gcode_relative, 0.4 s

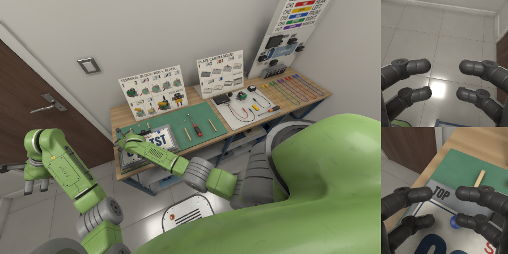R 594 192 90, 66 38 -64, 50 -86 1, 24, tips 18 -20 131, 18 20 130, -18 20 131, -18 -20 130. L 435 500 216, -10 70 -71, 99 15 0, 30, tips 18 23 130, 18 -23 131, -18 -23 130, -18 23 130. Base. Camera 99 -27 760, 52 -22 -82, -39 -92 0

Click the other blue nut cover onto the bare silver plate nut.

T1 G91 G1 X-0.1 Y1.0 Z-9.8
T2 G91 G1 X0.0 Y0.0 Z0.0 A0.0 B0.0 C0.0 S29.9
